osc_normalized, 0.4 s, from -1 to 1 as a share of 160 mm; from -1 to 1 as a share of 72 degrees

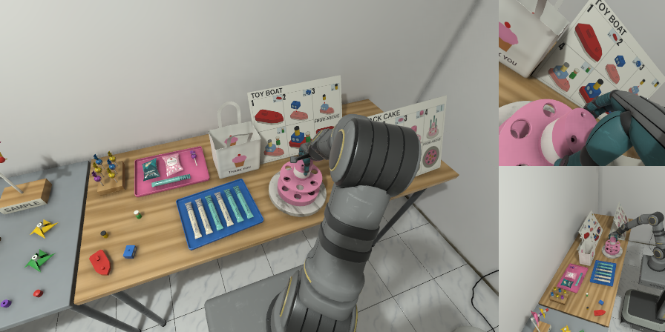R 474 -223 163, -2 -1 -100, 95 -31 -2, 64, tips 12 1 104, 17 78 105, 3 78 105. Base. Camera 14 132 775, 63 -22 -75, -33 -94 0

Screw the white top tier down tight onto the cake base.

[0.003, 0.000, 0.009, 0.001, -0.005, 0.549, -0.57, 0.000, 0.000, 0.000, 0.000, 0.000, 0.000, 0.000, 0.000, 0.000, 0.000, 0.000, 0.000]
